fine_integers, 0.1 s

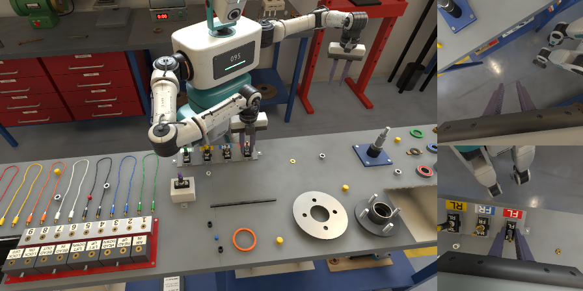R 345 -100 37, 0 3 -100, 53 85 2, 25. L 360 400 142, 0 0 -100, -79 -61 0, 34. Base. Camera 839 -594 797, -55 40 -73, 61 79 -3
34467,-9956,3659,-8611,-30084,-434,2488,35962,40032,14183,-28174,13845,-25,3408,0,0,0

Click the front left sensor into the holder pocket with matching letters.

34564,-9970,2856,-8608,-30205,31,41,35985,39973,14211,-28173,13848,-20,3408,3,-11,-3
